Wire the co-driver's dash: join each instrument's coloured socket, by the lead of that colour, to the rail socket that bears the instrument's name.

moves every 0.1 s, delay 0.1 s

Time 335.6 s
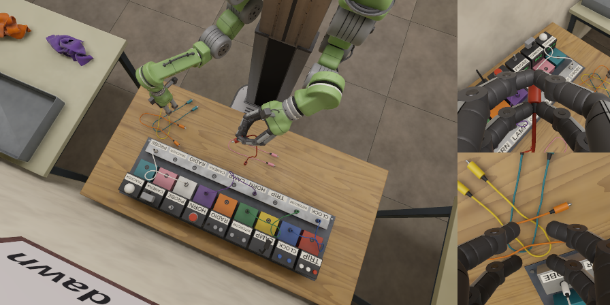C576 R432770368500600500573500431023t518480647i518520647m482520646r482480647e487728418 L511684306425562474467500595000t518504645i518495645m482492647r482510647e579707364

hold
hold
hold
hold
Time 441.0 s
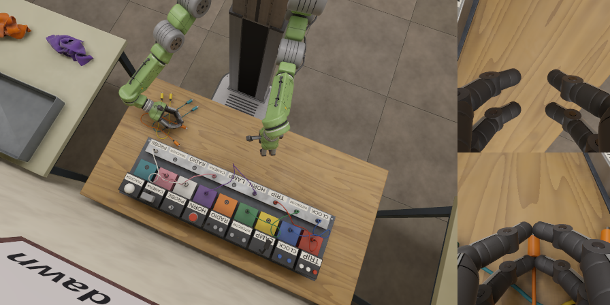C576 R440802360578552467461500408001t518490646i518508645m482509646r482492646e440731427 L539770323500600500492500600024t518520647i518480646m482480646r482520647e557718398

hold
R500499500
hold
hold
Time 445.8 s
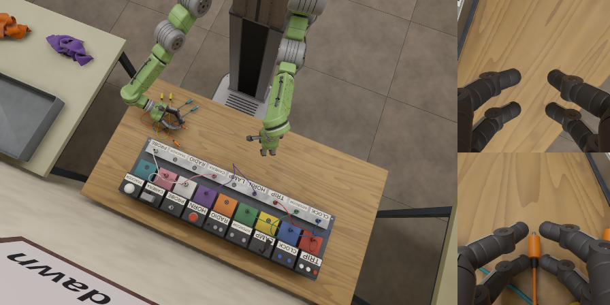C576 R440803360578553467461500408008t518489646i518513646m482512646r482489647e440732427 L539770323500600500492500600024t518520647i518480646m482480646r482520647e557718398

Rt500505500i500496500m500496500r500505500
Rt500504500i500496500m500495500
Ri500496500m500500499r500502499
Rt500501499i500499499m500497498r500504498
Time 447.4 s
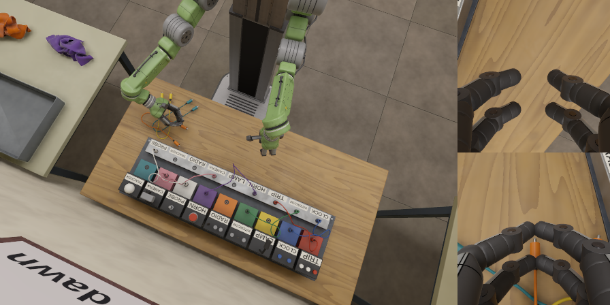C576 R441791359566570472460500408000t518495646i518508646m482508646r482495646e450728433 L539769323500600500492500600024t518520647i518480646m482480646r482520647e557718398

R502487499503500508500i500496498
hold
hold
hold
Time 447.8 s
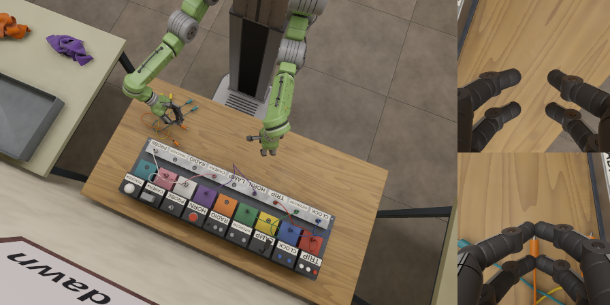C576 R442786359556579475460500408000t518495646i518508646m482508646r482495646e454726434 L539770323500600500492500600024t518520647i518480646m482480646r482520647e557718398

hold
hold
R500511502498499495500
R498523503496499489500
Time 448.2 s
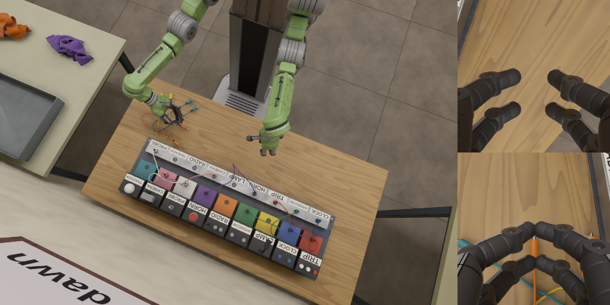C576 R442786359556579475460500408000t518495646i518508646m482508646r482495646e454726434 L539770323500600500492500600024t518520647i518480646m482480646r482520647e557718398

R496530503494500485500
R495529502493500484500
R496526503493500484500
R497520502494500487500t500502499
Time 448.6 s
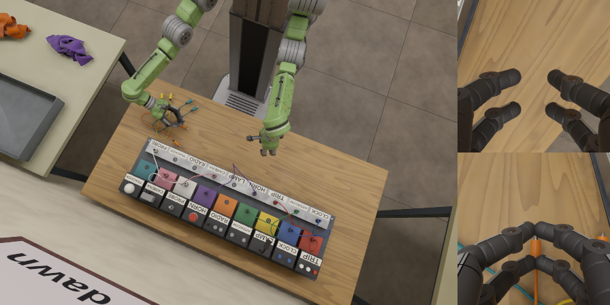C576 R441797359571565471462501408000t518495646i518508646m482508646r482495646e447730430 L539770323500600500492500600024t518520647i518480646m482480646r482520647e557718398

R499511502496501493500t500498499i500500499m500501499r500498499
Rt500490500i500508500m500509500r500489500
Rt500486500i500512501m500513501r500484501
Rt500488500i500511501
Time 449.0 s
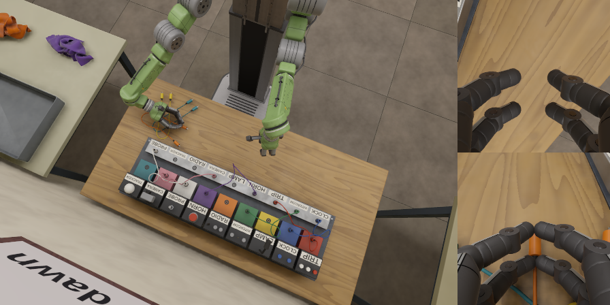C576 R440802360578553467461500408001t518492646i518509646m482510645r482492645e440731427 L539770323500600500492500600024t518520647i518480646m482480646r482520647e557718398

R501499501500500500500
Rt500498500
hold
hold
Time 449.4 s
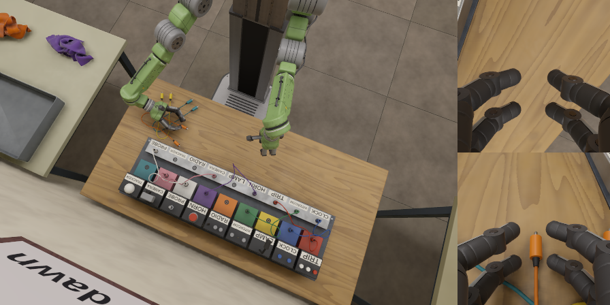C576 R441802360578553467461500408024t518480646i518520647m482521647r482479647e440731427 L539770323500600500492500600024t518520647i518480646m482480646r482520647e557718398

Rm500499500r500501500
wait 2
R501498500
R500490500
R500481501
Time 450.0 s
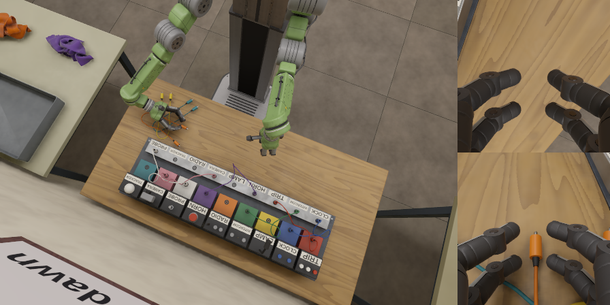C576 R441802360578553467461500408024t518480646i518520647m482520647r482480647e441731427 L539770323500600500492500600024t518520647i518480646m482480646r482520647e557718398

R501477501
R501481501
R501488501
hold
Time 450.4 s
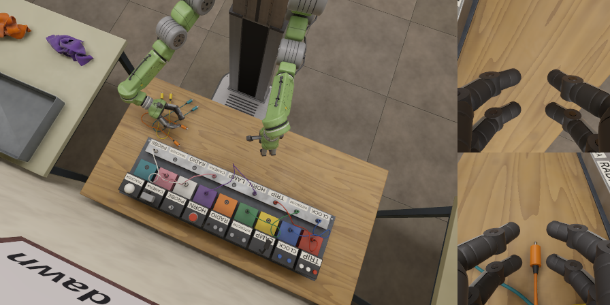C576 R440794360578554467461500408024t518480646i518520647m482520647r482480647e443729429 L539770323500600500492500600024t518520647i518480646m482480646r482520647e557718398

hold
hold
hold
R501502500500496501500
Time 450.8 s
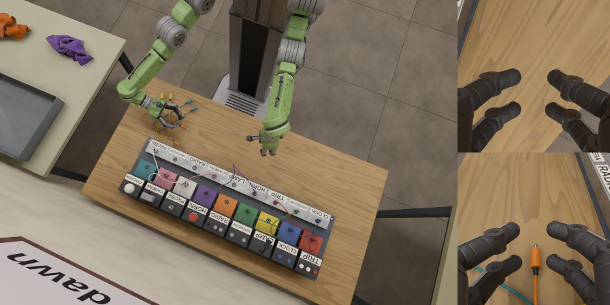C576 R440793360578553467461500408024t518480646i518520647m482520647r482480647e443728429 L539770323500600500492500600024t518520647i518480646m482480646r482520647e557718398

R501504499501492502500
R500506498501491502500
R500505498501492502500
R501503499500494501500
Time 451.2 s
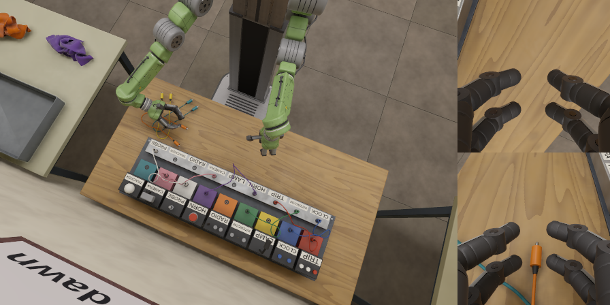C576 R441795359579555474469500405024t518480646i518520647m482520647r482480647e440727425 L539769323500600500492500600024t518520647i518480646m482480646r482520647e557718398

hold
hold
hold
R502508502500504502500t500501501i500499500m500499500r500501500
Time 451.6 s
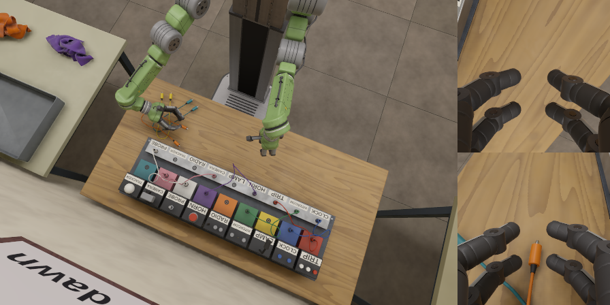C576 R441796359580556478474500403024t518480646i518520647m482520647r482480647e438726423 L539770323500600500492500600024t518520647i518480646m482480646r482520647e557718398

R504517503501508503500t500506498i500489496m500489496r500511496
R505520503502511504500t500501500i500498500m500498500r500502500
R503515501501510504500t500504498i500494498m500494498r500506498
R501508501500507503500t500512496i500485494m500484494r500515494
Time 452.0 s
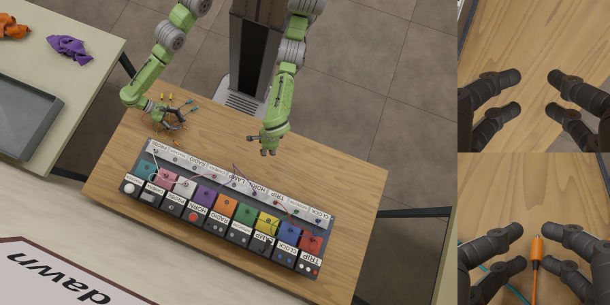C576 R442801359576559472465501406015t518483645i518514645m482514645r482486645e442730427 L539770323500600500492500600024t518520647i518480646m482480646r482520647e557718398

R500502501500503501500t500500501i500499500m500499500r500501500
Rt500505498i500491497m500491497r500509497
Rt500493503i500510504m500511504r500490504
Rt500496502m500509503
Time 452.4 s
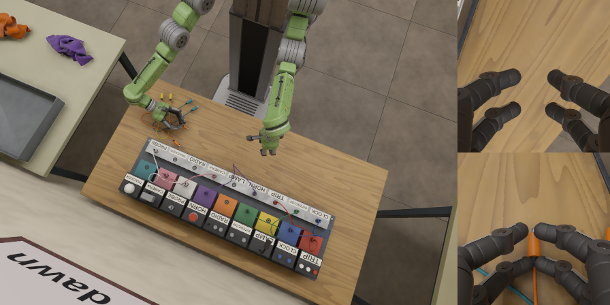C576 R442804359573561468460500409004t518488645i518508643m482508643r482491643e444732429 L539769323500600500492500600024t518520647i518480646m482480646r482520647e557718398

Rm500510504r500490504
Rm500503501r500496501
Rr500499500
R501500500m500499500r500501500
